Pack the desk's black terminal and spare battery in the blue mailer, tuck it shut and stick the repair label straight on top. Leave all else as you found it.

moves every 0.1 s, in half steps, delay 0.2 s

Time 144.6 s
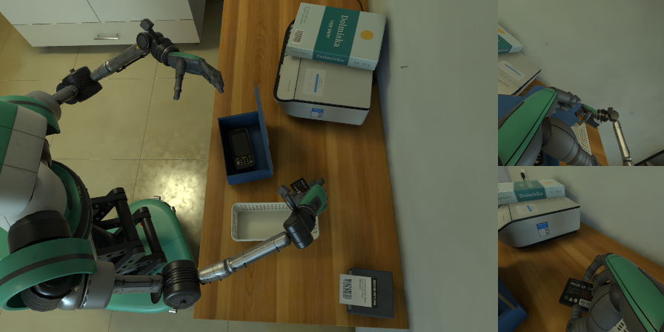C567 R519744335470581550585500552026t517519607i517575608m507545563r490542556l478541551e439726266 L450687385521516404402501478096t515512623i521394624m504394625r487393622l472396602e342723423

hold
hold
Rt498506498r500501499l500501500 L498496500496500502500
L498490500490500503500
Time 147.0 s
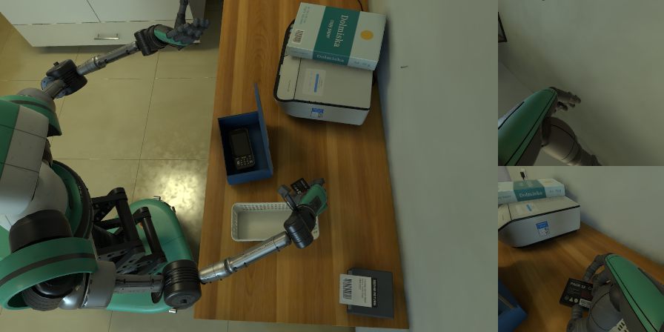C567 R519744336469581550585500552026t516519607i517575608m507545563r490543555l478542551e439726266 L452659430564433538454506589096t515512623i521394624m504394625r487393622l472396602e329719427

L518588542394524537500
L515592532400522538500
L510594521403518538500
L503592508410518537500e497510494
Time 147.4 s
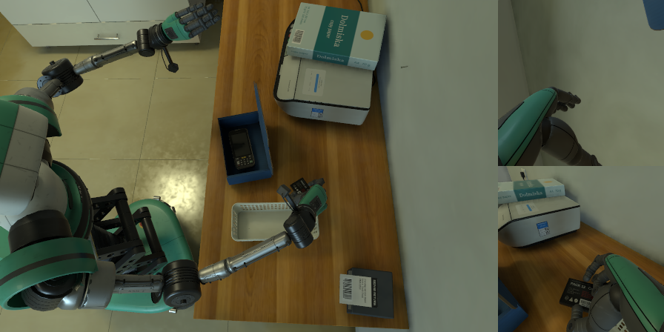C567 R519745336469581550585500552026t516519607i517575608m507545563r490543555l478542551e439726266 L458678442585494552462562569096t515512623i521394624m504394625r487393622l472396602e327718428

L496586496416518533500
L492578485424518532500e497508494
L488566477430518531500e499512494
L487554472439516526500
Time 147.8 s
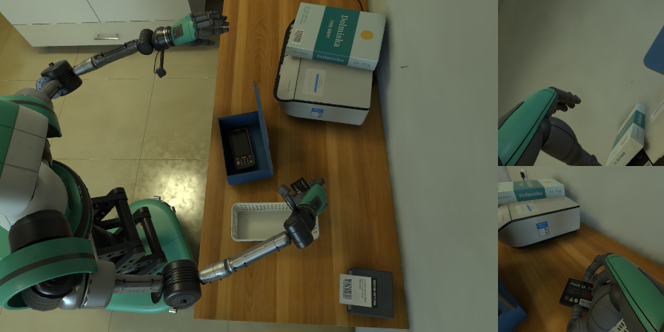C567 R519744336469581550585500552026t516519607i517575608m507545563r490543555l478542551e439726266 L459700443585546525448582524096t515512623i521394624m504394625r487393622l472396602e325719427

L485542472447516523500
L485528472454516519500
L485520474462514516500
L486514478471510511500
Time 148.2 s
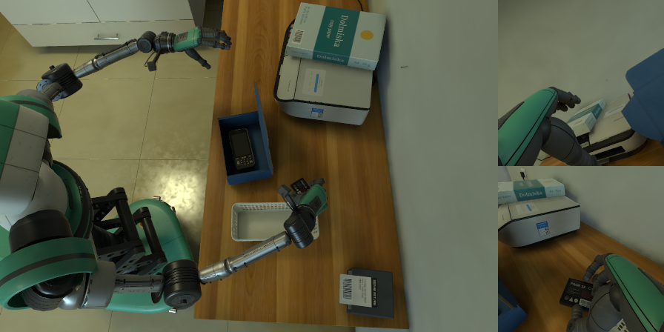C567 R519745336469581550585500552026t516519607i517575608m507545563r490543555l478542551e439726266 L456713436574566487433574495096t515512623i521394624m504394625r487393622l472396602e325721426

L490508483479508508500
L493504489487504505500
hold
L500500500
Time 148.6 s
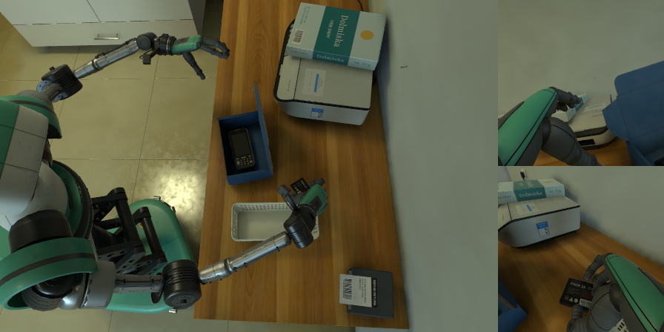C567 R519744336469581550585500552026t516519607i517575608m507545563r490543555l478542551e439726266 L453717431566567465426565484096t515512623i521394624m504394625r487393622l472396602e324722425

hold
L500500500500502500500
hold
hold
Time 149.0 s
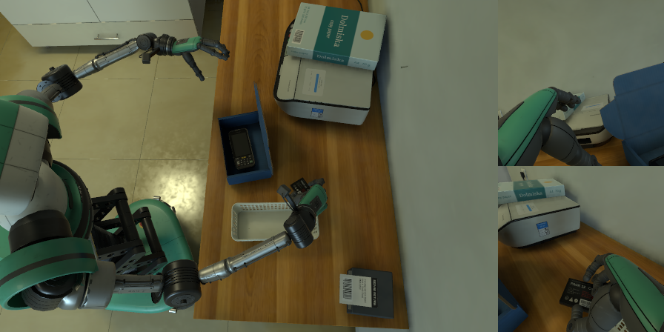C567 R519744336469581550585500552026t516519607i517575608m507545563r490543555l478542551e439726266 L453717430565566464425564483096t515512623i521394624m504394625r487393622l472396602e324722425

Li501500500r500513502l500503502
Li502500500m501500500r500540494l502524507
Li502500500m502500500r502560468l506556494
Lm502500500r503549450l507559464
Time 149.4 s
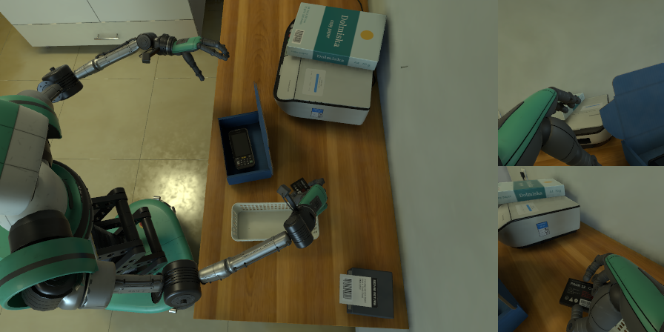C567 R519744336469581550585500552026t516519607i517575608m507545563r490543555l478542551e439726266 L452717430565566463425564484096t515512623i522395624m504394625r487403623l472398604e325722425

Lr502522455l504535454
Lr501504477l501507469
Ll500499487
Lt500499500i500503501m500501500r500499497
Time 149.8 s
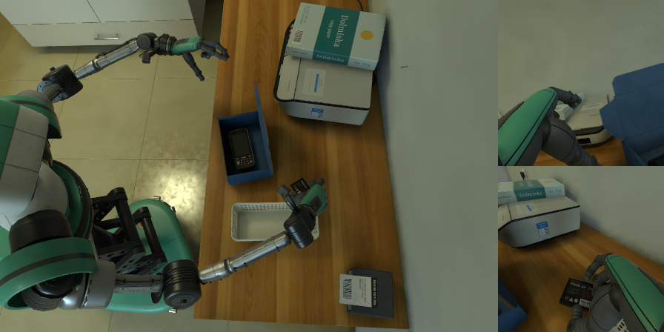C567 R519744336469581550585500552026t516519607i517575608m507545563r490543555l478542551e439726266 L452717430565566463425564483096t515512623i523394624m506394625r490461571l478462568e325722425

R490498497 L504502498t500495501i500508501m500505500
R479498492 L514506499
R455496485500498500500 L530512499t500492501i501505500m500505500
R432494479500496500500 L546518499t500493501i501504500m500505500
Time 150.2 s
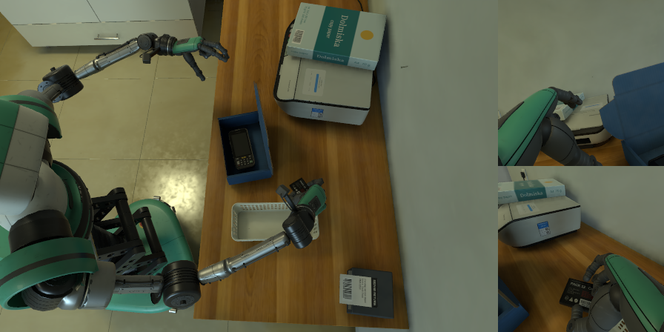C567 R518744335470581550586500552026t516519607i517575608m507545563r490543555l478542551e438727265 L453718430565566463425564484095t515509624i523401626m506397625r490460566l479461560e325723425

R412494481500496500500 L555524498t500494500i500505500m500505500
R397494487500494500500 L557524498t500496500i500505500m500505500
R394494499500494502500 L544520499t500496500i500505500m500505500
R392494513500494502500 L528512499t500495500i500505500m500505500
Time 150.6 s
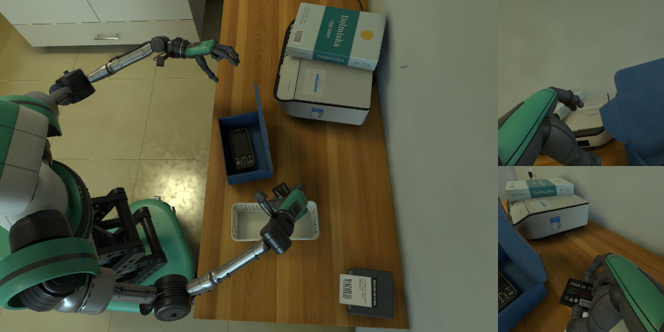C567 R502743332469581549585500553026t516519607i517575608m507545563r490543555l478542551e430736258 L464722430565566463425564484080t515501625i524407625m506403625r490460566l479461560e334725423

R396496529500492502500 L514506499i500505500m500505500
R401498546 Lt500496500i500505500m500505500
R411498561502494502500 Lt500496500i500505500m500505500
R422498574502494500500 Lt500496500i500505500m500505500
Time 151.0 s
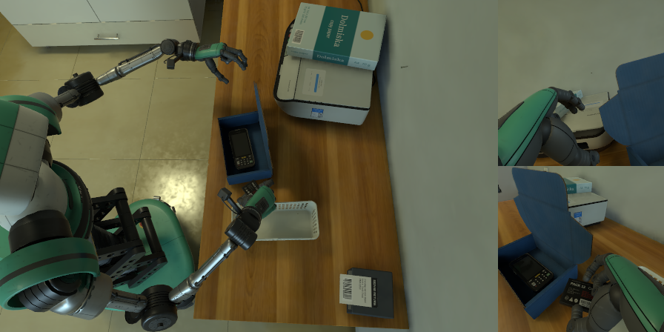C567 R480743335467581548582500557026t516519607i517575608m507545563r490543555l478542551e419744251 L469725429565566463425564484069t515496624i524413625m506410625r490460566l479461560e342727421

R441498586500494500500 Lt500496500i500505500m500505500
R462500599500494500500 Lt500496500i500505500m500505500
R485500605500494500500 Lt500496500i500505500m500505500
R505500605500494500500e535474566 Lt500496500i500505500m500505500
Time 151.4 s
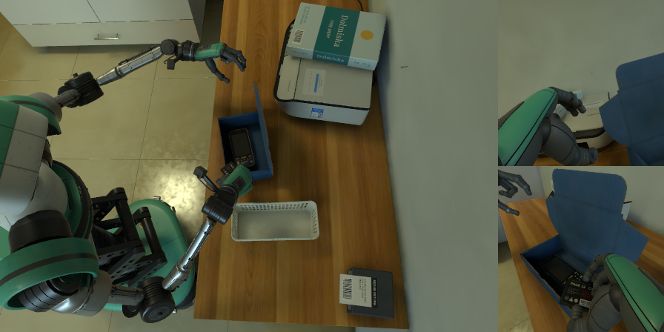C567 R464742352465581547580500560026t516519607i517575608m507545563r490543555l478542551e415747257 L469725429565566463425564484058t515491625i524420625m506416625r490460566l479461560e342727421

R521508605500496500500e546462557 Lt500496500i500505500m500505500
R528520599502496500500e554454546 Lt500496500i500505500m500505500
R525540585502496500500e549456527 Lt500496500i500505500m500505500
R524560563e534466518 Lt500496500i500505500m500505500
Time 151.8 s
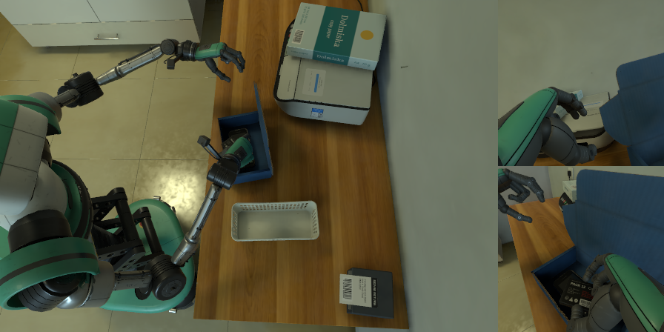C567 R466744375463581545577500563026t516519607i517575608m507545563r490543555l478542551e422742271 L469725430565566463425564483047t515486625i524426625m506423625r490460566l479461560e342727421

R516562536502500498500e513484511 Lt500495500i500505500m500505500
R508552515e502496502 Lt500495500i500505500m500505500
R504538502e503498494 Lt500495500i500505500m500505500
R502530498500500500500e505498490 Lt500495500i500505500m500505500
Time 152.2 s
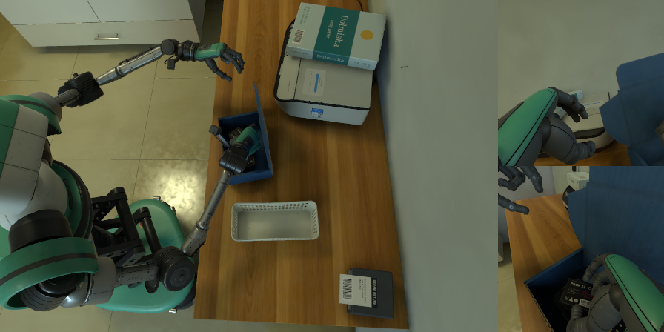C567 R469755387462581545576500565026t516519607i517575608m507545563r490543555l478542551e429735276 L469725430565566463425564483035t515481625i524433625m506429625r490460566l479461560e342727421

R500524498e503500494 Lt500495500i500505500m500505500
R502524498 Lt500495500i500506500m500505500
R500520500 Lt500495500i500506500m500505500
R498522498 Lt500495500i500506500m501505500
